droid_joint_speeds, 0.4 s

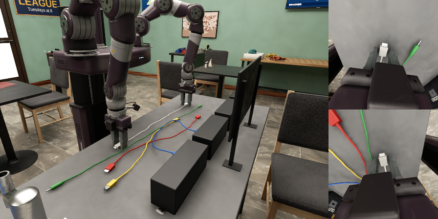R joints 11 46 52 102 0 -21 82, 261 -227 14, 0 0 -100, -100 5 0, 34. L joints 31 52 39 101 0 -12 55, 288 328 13, 1 1 -100, 100 -5 1, 34. Torso joints 876. Base. Camera 757 -720 439, -47 80 -38, 86 52 1

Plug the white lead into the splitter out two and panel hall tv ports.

[0.01, 0.00, 0.00, 0.00, 0.01, 0.00, -0.01, 1.00, 0.00, 0.00, 0.00, 0.00, 0.00, 0.00, 0.00, 1.00, 0.000, 0.000, 0.000, 0.000]
